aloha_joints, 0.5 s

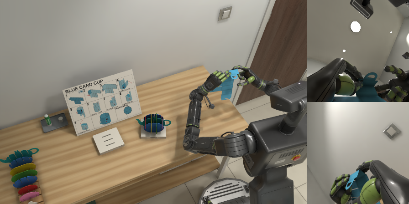R joints 36 42 -46 115 -6 1 135, 478 -15 334, 2 100 5, 92 -4 38, 80, tips 15 -1 124, 24 94 125, 6 94 125, -10 40 66, -21 39 60. L joints 34 21 -30 83 -8 63 44, 496 37 355, 35 -89 29, 47 -10 -88, 0, tips 15 -43 124, 23 -53 125, 6 -53 125, -10 -43 56, -22 -42 51. Torso joints 420. Base. Camera -552 822 1643, 59 -20 -79, -28 -96 3
[0.596, 0.361, -0.521, 1.447, -0.141, 1.104, 0.762, 0.00, 0.015, -0.043, 0.124, 0.023, -0.053, 0.125, 0.006, -0.053, 0.125, -0.010, -0.043, 0.056, -0.022, -0.042, 0.051, 0.620, 0.733, -0.806, 2.000, -0.103, 0.021, 2.358, 0.83, 0.015, -0.001, 0.124, 0.024, 0.094, 0.125, 0.006, 0.094, 0.125, -0.010, 0.040, 0.066, -0.021, 0.039, 0.060, 0.420, 0.000, 0.000, 0.000]

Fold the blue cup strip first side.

[0.594, 0.359, -0.521, 1.446, -0.142, 1.105, 0.759, 0.00, 0.020, -0.078, 0.104, 0.019, -0.034, 0.116, 0.005, -0.035, 0.115, -0.010, -0.043, 0.056, -0.022, -0.042, 0.051, 0.644, 0.608, -0.721, 1.850, -0.210, 0.200, 2.240, 0.83, 0.015, 0.000, 0.124, 0.024, 0.094, 0.125, 0.006, 0.093, 0.125, -0.010, 0.040, 0.065, -0.021, 0.039, 0.060, 0.421, 0.000, 0.000, 0.000]
